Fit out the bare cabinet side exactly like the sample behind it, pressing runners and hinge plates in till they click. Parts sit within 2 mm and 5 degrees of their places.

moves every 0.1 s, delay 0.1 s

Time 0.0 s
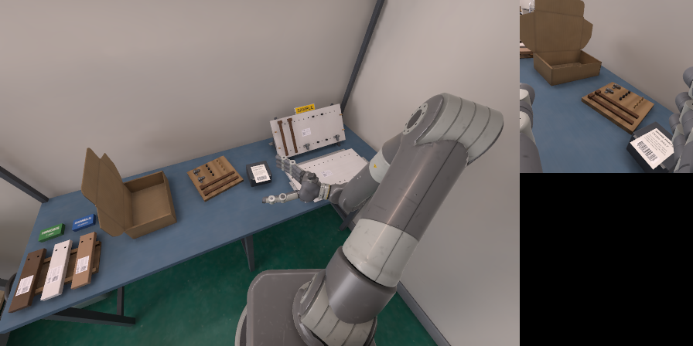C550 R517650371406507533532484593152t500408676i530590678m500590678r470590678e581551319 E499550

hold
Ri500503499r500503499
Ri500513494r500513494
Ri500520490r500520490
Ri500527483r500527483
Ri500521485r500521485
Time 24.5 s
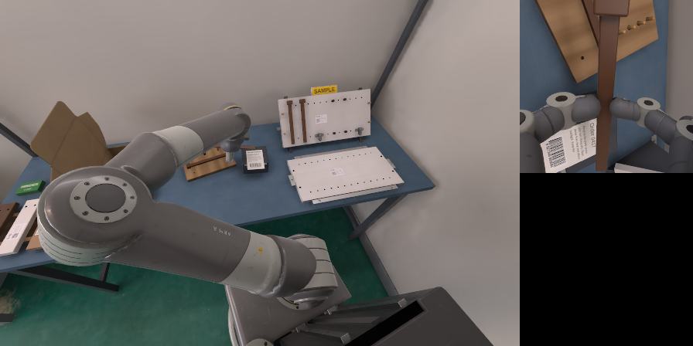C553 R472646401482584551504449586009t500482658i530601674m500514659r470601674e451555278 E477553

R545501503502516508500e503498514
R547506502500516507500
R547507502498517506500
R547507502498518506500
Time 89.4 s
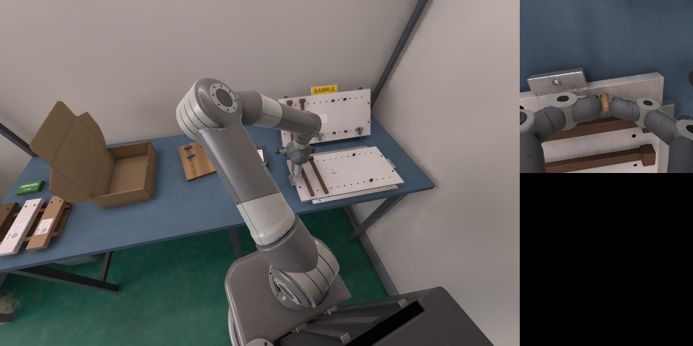C553 R542677394500600509498491600008t500483657i530595676m500514659r470598675e477557334 E477553

R500498500i500516492r500514491
R500491501497500500500t500500501i500517491r500516490
R500485502495500500500i500516490r500516489e498501500
R500488502496500500500i500514490r500513490
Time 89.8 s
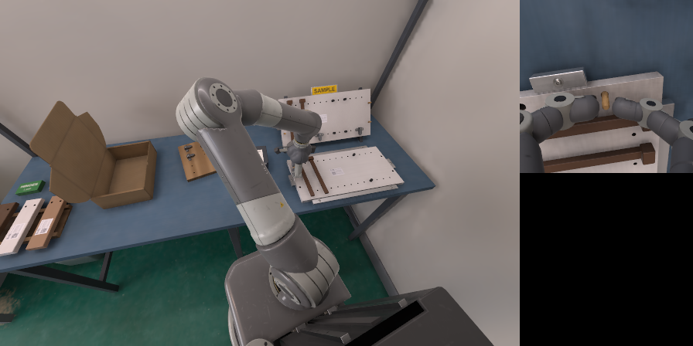C553 R542675394500600507498493600012t500481657i530608669m500516659r470610668e477557334 E477553

R500496500i500512491r500509492
Rr500506495
Rt500504500i500504497m500497500r500504497
Rt500505500m500496500
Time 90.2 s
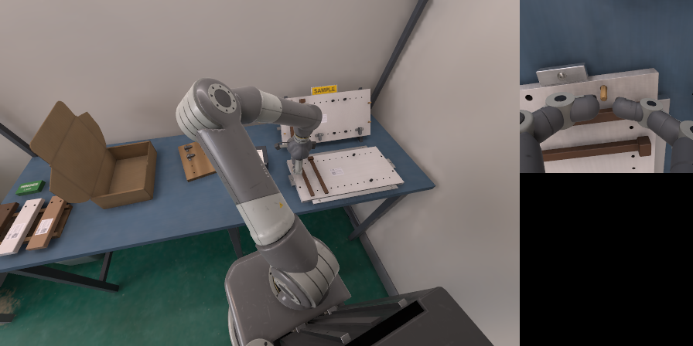C553 R542672395500600503498497600012t500481658i530623659m500516659r470623658e477557334 E477553

hold
Rt500504500m500496500
Rt500503500m500496500
Rt500504500m500496500
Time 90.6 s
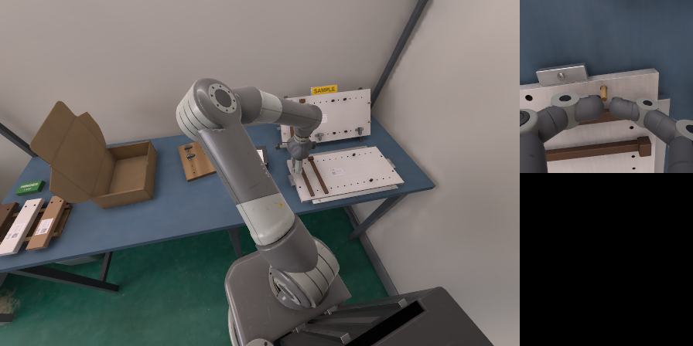C553 R542673395500600503498497600004t500486658i530624658m500512660r470625657e477557334 E477553

Rt500504500m500496500
Rt500501500m500500501
Rt500505497i500499500m500491495r500498502
R500503500t500503498i500490508m500494497r500491508
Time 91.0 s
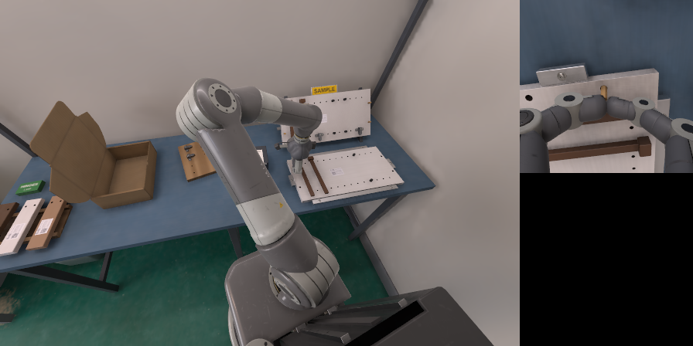C553 R542673394500600503498497600000t500489658i530624658m500509660r470625657e477557334 E477553

R500507500t500501499m500497499r500491508
R500508500i500497502
R500509500t500504498i500504497m500492496r500498502
R500511500t500513492m500479486
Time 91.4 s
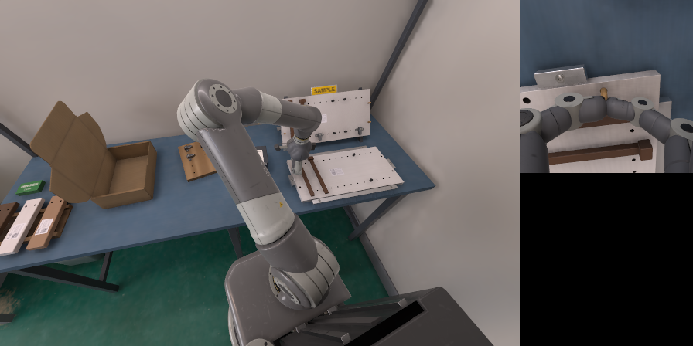C552 R542674395500600504498496600000t500489656i530610669m500508659r470615665e477558335 E477553

R500513500t500520487i500503498m500468475r500499501
R500514500t500521486i500498501m500467473r500496503
R499514500t500520488i500496503m500467476r500494504
R499513500i500496503r500495504
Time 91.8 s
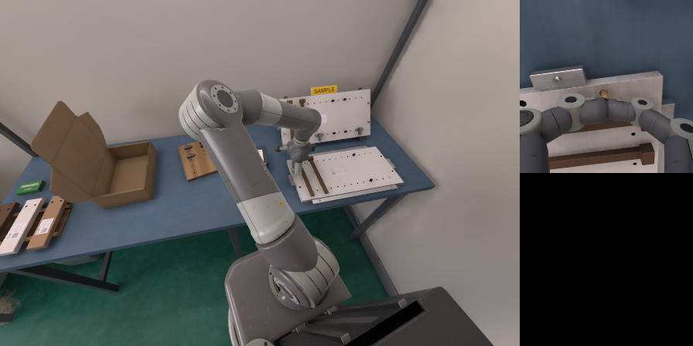C552 R542676395500600504498496600000t500491653i530612668m500507656r470613667e477559337 E477553

R499513500i500495503r500497502
Ri500497502
hold
R499509500i500497501r500499501
R498499500i500498501
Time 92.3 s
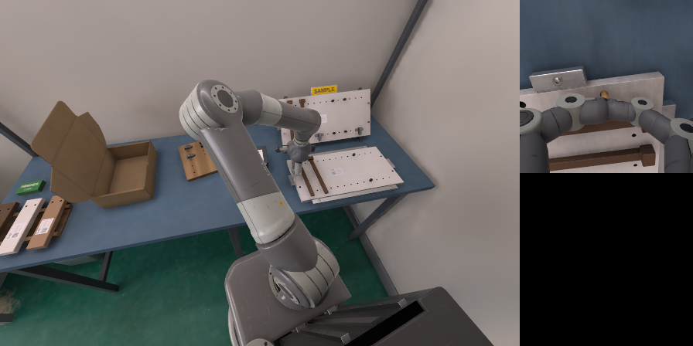C552 R542677395500600504498496600000t500491653i530608670m500507656r470608670e477559337 E477553

R497487501501501500500t500519489m500468477e496494491
R488475502506504502500t500512493i500506496m500477484r500505497e493485479
R478469503511507503500t500499499i500513491m500496496r500513490
R473472504514508504500t500489502i500514490m500510501r500511492
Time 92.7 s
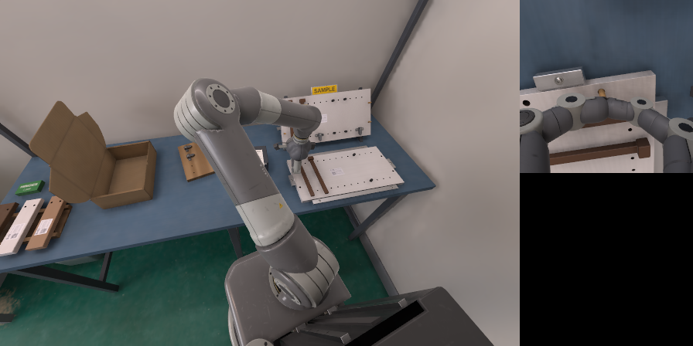C553 R540671395499600508500492600000t500491655i530607671m500507658r470607671e476556331 E477553

R471477505515509506500t500489503i500512490m500512502r500509493
R472479505515509507500t500491502i500508493r500509492e491484463
R471481505515509507500r500506495
R469483506514509507500
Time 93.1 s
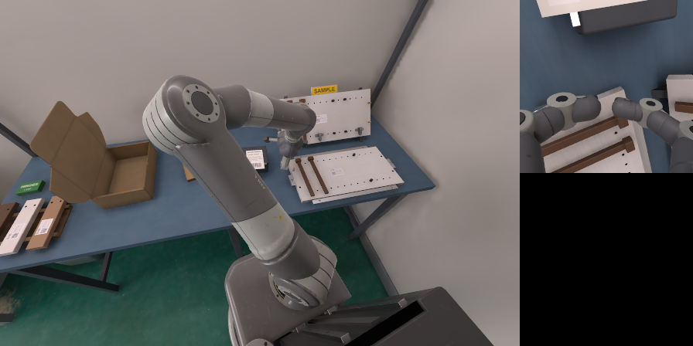C553 R527660398493595530515471594013t500481657i530620661m500517660r470620661e471547314 E477553

R469484508514510508500i500505496r500504496
R467486511513510509500
R465489514511511510500i500502498r500501499
R464496520508513510500
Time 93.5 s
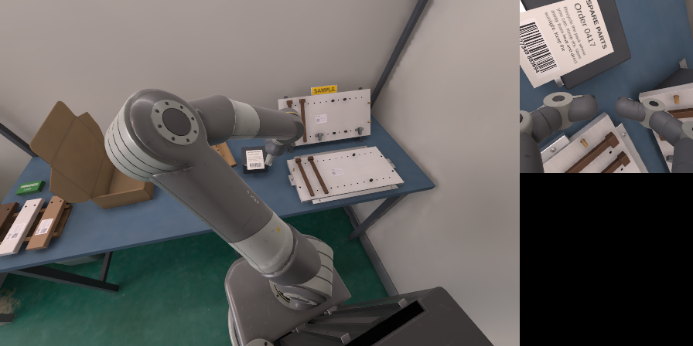C553 R513652402489585551533455583017t500479657i530624657m500519660r470624657e466544300 E477553

R463502526505513510500
R461506529503514511500
R460507529501515511500
R458507526499515510500e478526501
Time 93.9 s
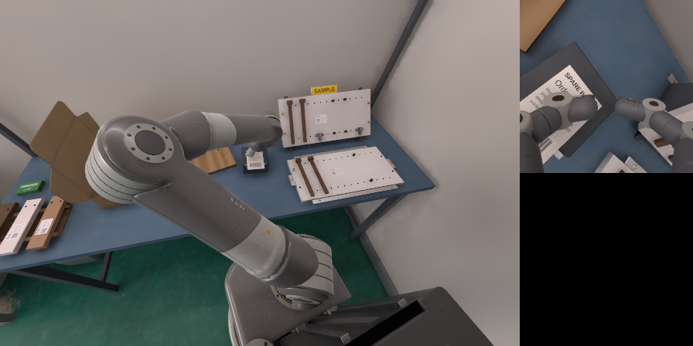C553 R497652413488579560557456569017t500479657i530625657m500519660r470625657e457553297 E477553

R457507524496515509500e479527502
R460507521492513506500e480530505
R463509517489511503500e484529510
R466510514486511501500e488527515
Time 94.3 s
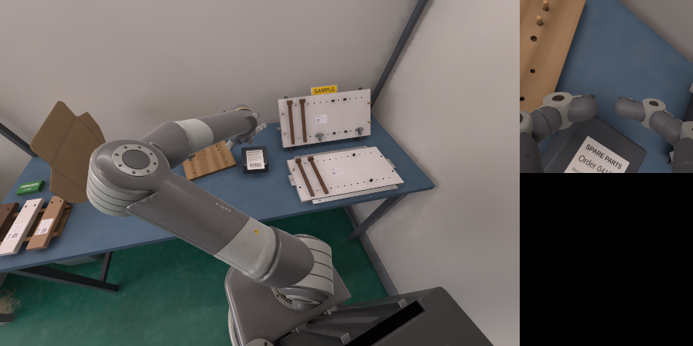C553 R478655424491582557576469557017t500479657i530625657m500519660r470625657e448565299 E477553

R468509512485511500500e492526521
R470509512484510499500e496526526
R471510511484509498500
R472512510484509497500
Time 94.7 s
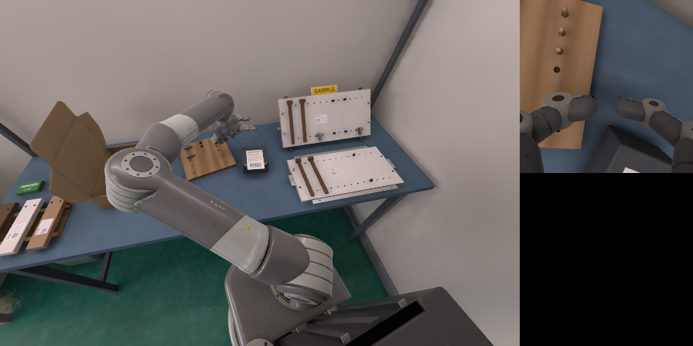C553 R464660429499592538585481549017t500479657i530625657m500519660r470625657e444577308 E477553

R471513510485509497500
R473515510486509497500
R476517509487508497500
R483517506490506498500
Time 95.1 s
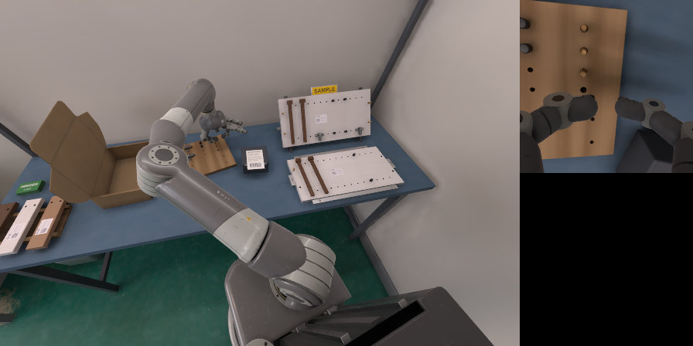C553 R452666433509598515591486540017t500479657i530625657m500519660r470625657e447589324 E477553

R490515504494503499500
R495509501
R497503500
hold
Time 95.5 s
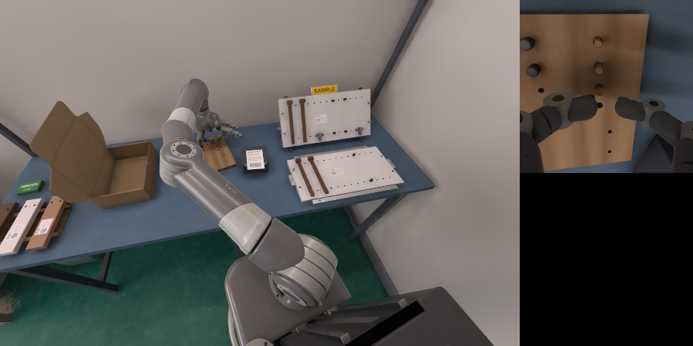C553 R447672434512599504593487536017t500479657i530625657m500519660r470625657e451596334 E477553

hold
R499504500
R499508500500500501500
R499510500
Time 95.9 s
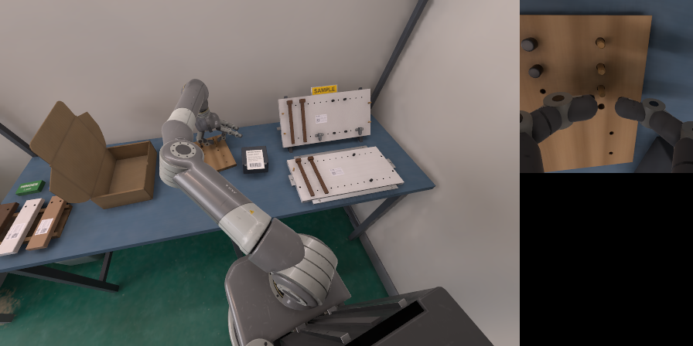C553 R446673434512599504593488536017t500479657i530625657m500519660r470625657e451596334 E477553

R500511500
R500511499
R500509500
R500504500
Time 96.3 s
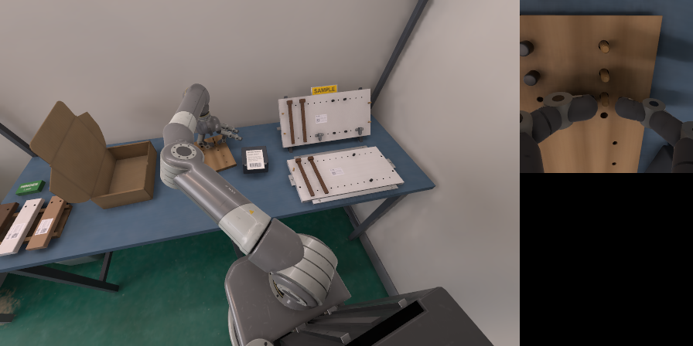C553 R446678434511599504593488536017t500479657i530625657m500519660r470625657e451598334 E477553

hold
hold
Rt500504500m500496500
Rt500505500m500495500
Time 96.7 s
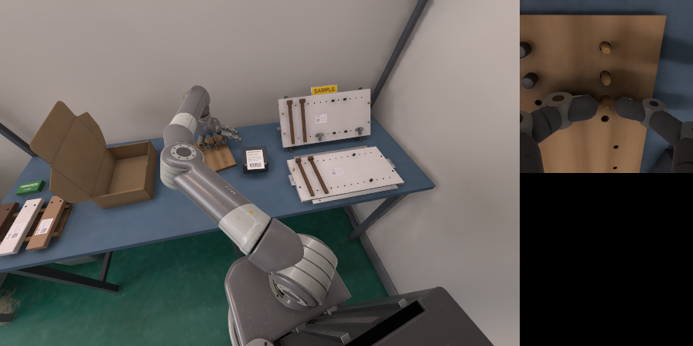C553 R446679434511599504593488536017t500479657i530625657m500519660r470625657e450599334 E477553

Rm500495500
Rt500504500m500495500
Rt500503500m500495500
Rt500503500m500495500
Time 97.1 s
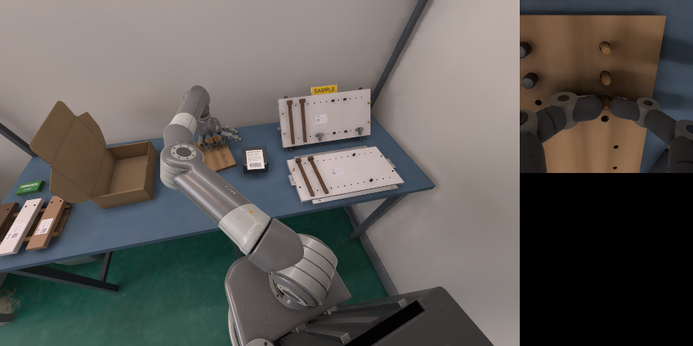C553 R446679434511599504593488536006t500484658i530625657m500513660r470625657e450599334 E477553

Rt500503498i500498501m500493496r500498501
Rt500512492i500494505m500479485r500494505
Rt500520486i500493506m500469474r500493506
Rt500521484i500492506m500467472r500492506
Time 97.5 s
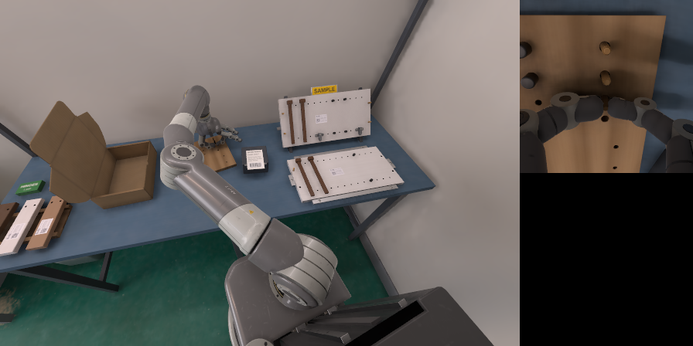C553 R446679434511599504593488536001t500486657i530621660m500510659r470621660e450599334 E477553

Rt500522485i500492506m500466473r500492506
Ri500492506r500492506
Ri500492505r500492505
Ri500492505r500492505
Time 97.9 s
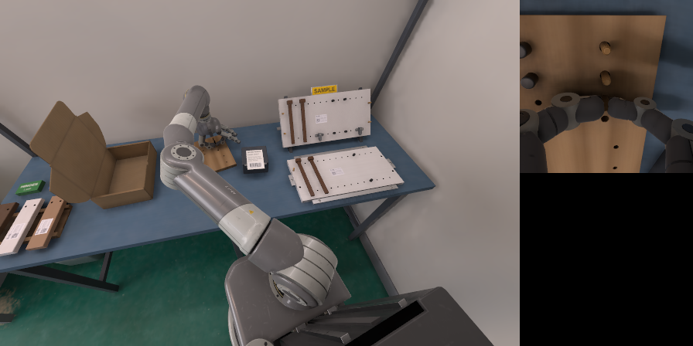C553 R446679434511599504593488536001t500486657i530612667m500510659r470612667e450599334 E477553

Ri500492505r500492505
R500499500i500492505r500492505
R500493500i500492504r500492504
R502485500501500500500e499493496
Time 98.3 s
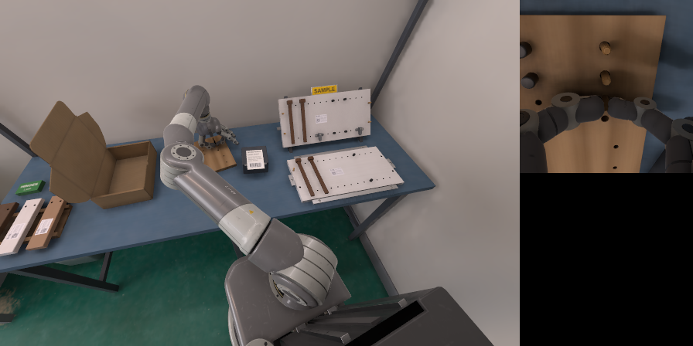C553 R446678434511599504593488536001t500486657i530602673m500510659r470602673e450599334 E477553

R510476498505502502500i500495502r500495502e492485483
R518470495510504505500e487475471
R524468493513505507500e487470464
R528471492514506508500e489471462
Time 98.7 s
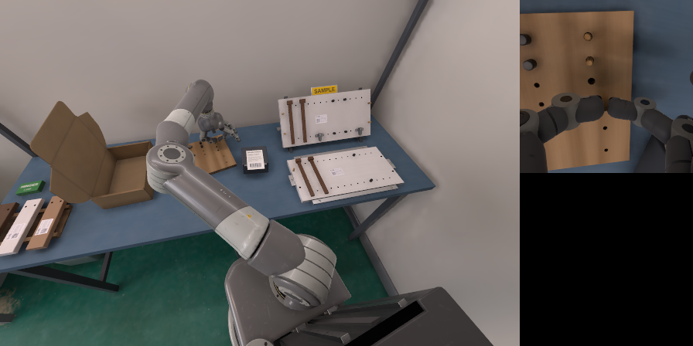C553 R451667433506599514595490531001t500486657i530596676m500510659r470596675e447592327 E477553

R530474493515507508500
R530475492515507508500
R531476492515506508500
R532478491514507509500
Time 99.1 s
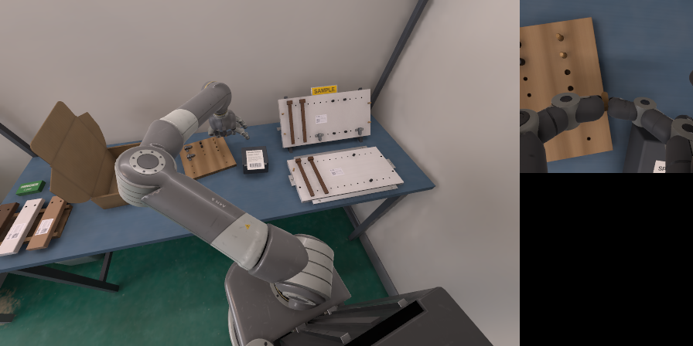C553 R464656430495593537598497520001t500486657i530596676m500510659r470596676e444580311 E477553

R535481491513508510500e503480478
R538483490513509510500e505482483
R543487488511510510500e507483490
R548492487508511510500e509484497
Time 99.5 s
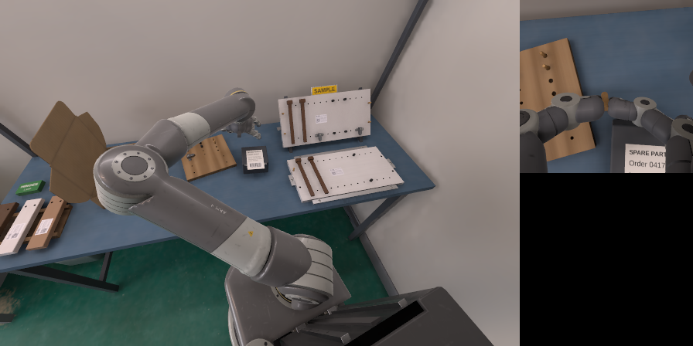C553 R480647426487582556599509508001t500486657i530596676m500510659r470596676e446570302 E477553

R551500487503513509500e510488506
R551507486499513507500
R550508486498513506500
R551507485498514506500
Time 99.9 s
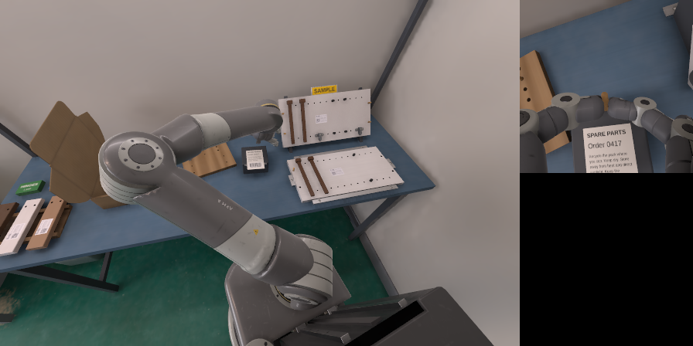C553 R502647420488578561597522490001t500486657i530596676m500510659r470596676e450563304 E477553

R552504485498514506500
R551502485497513506500
R547503481494513505500
R542506475491513504500e514494515
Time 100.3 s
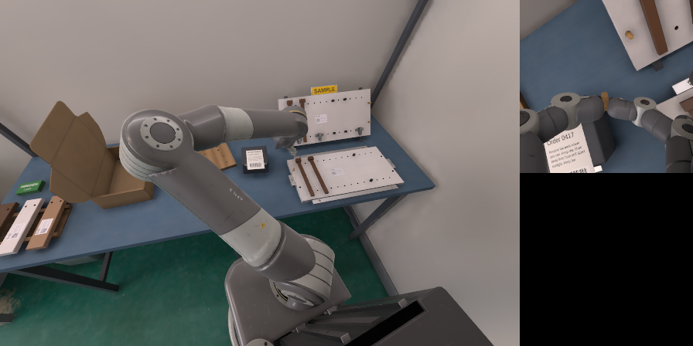C553 R525649413493580560590530469001t500486657i530596676m500510659r470596676e457559312 E477553

R534508471487512503500e510497512
R526510469485511503500e507500510
R519511469484510502500e503503509
R514512469483509500500
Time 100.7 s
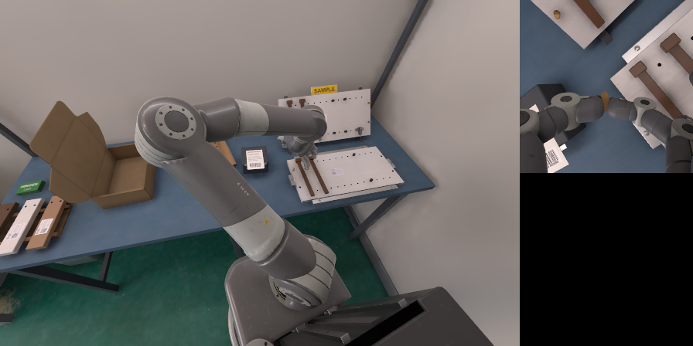C553 R539653400498589545581528448001t500486657i530596676m500510659r470596676e463556317 E477553

R511513469482508499500
R509514469482507500500
R508515469482507499500
R507517469482507499500
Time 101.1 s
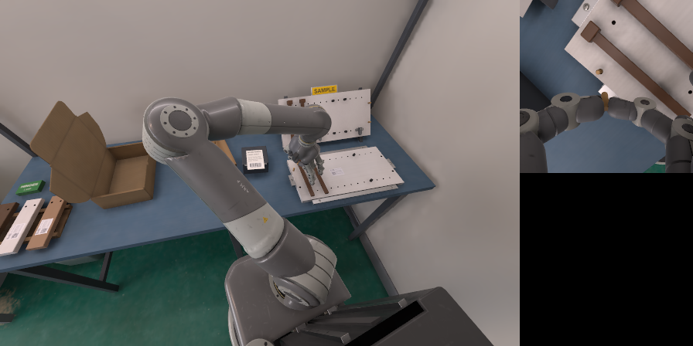C553 R544659385502598521573513433001t500486657i530596676m500510659r470596676e463559321 E477553

R506519471483507498500
R506521474484506498500
R504519482489504499500
R502515491494502499500
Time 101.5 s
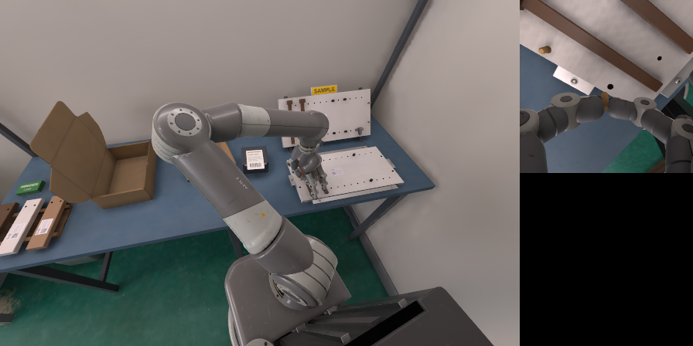C553 R547668372505600497566494425001t500486657i530596676m500510659r470596676e462566327 E477553

R501508496
hold
hold
R499505500
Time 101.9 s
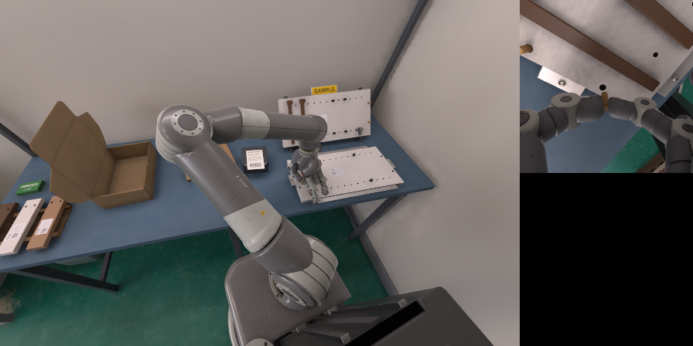C553 R547671370506600493565491425001t500486657i530596676m500510659r470596676e462569330 E477553

R498509500
R499510500
R499509500
R500508499
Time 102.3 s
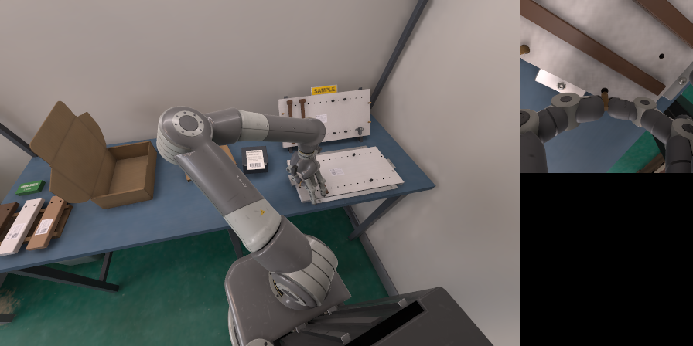C553 R547674371506600493566491425001t500486657i530596676m500510659r470596676e461570331 E477553

R500506500
R500506500
R500506500
hold
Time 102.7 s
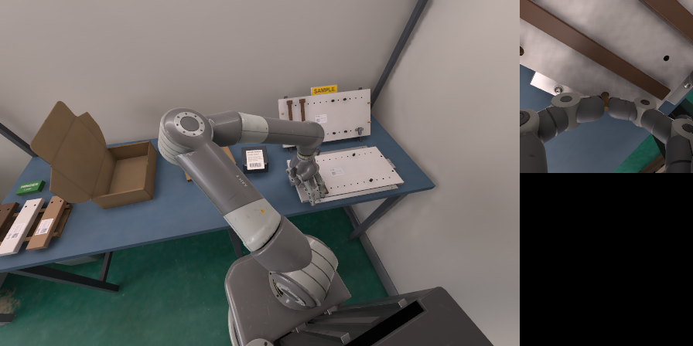C553 R546677370506600493566491425001t500486657i530596676m500510659r470596676e461572332 E477553

hold
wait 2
Rt500517488m500472481
Rt500506497m500489495
Rt500499500m500500501
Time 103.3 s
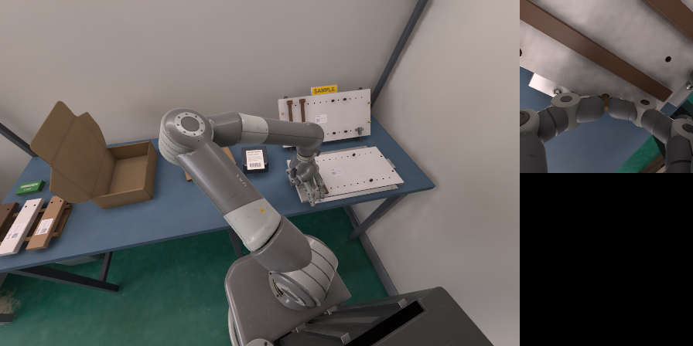C553 R547678370506600493566491425001t500486657i530596676m500510659r470596676e461572332 E477553

Rt500498500m500502500
Rt500497499m500502499
Rt500496499m500503499
hold
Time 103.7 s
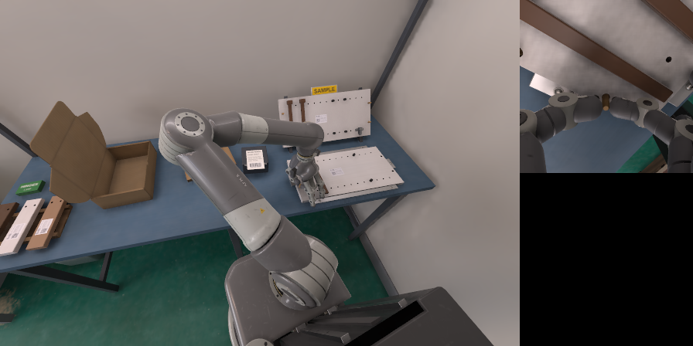C553 R546678370506600493566491425007t500483657i530596676m500513660r470596676e461572332 E477553

Rt500498500i500504498m500503500r500504498
R500498500500500501500t500499501i500515492r500515492
R502491499502500502500t500500501i500517491r500520488
R503485498504500503500i500516490r500519488
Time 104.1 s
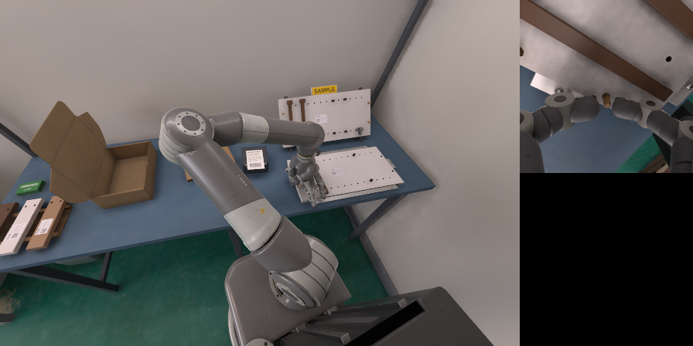C553 R547677370505600494566492425012t500481657i530605671m500516660r470605671e462572332 E477553

R501489497i500515489r500513490
R500496499501500501500i500511491r500509493
Ri500508494r500506495
Rt500504500m500496500
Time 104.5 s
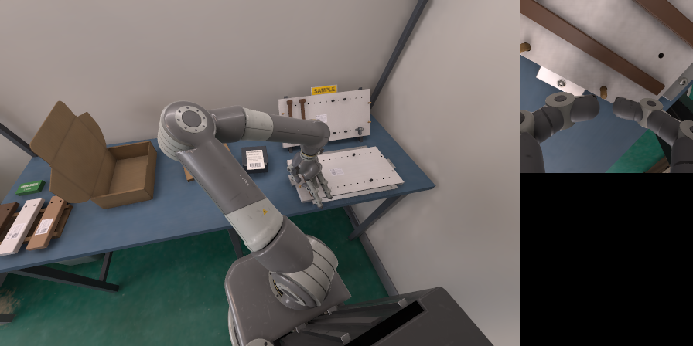C553 R547673370502600497566496425012t500481657i530622659m500516660r470622659e464567330 E477553

Rt500505500i500502498
Rm500496500
Rt500504500m500496500
Rt500504500m500496500
